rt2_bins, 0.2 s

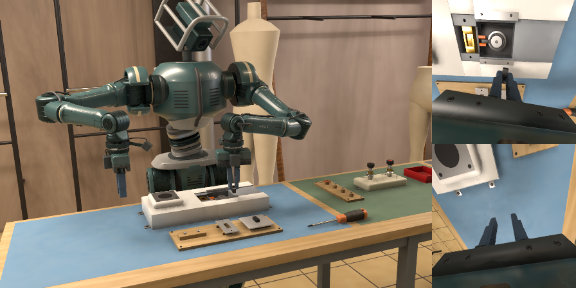R 422 -336 138, 1 0 -100, 100 0 1, 31. L 403 26 98, -1 -1 -100, 19 98 -1, 10. Base. Camera 1665 -469 556, -92 32 -23, 34 94 -3

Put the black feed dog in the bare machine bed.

0 128 128 128 128 128 128 183 106 99 128 128 127 146 254 128 128 128
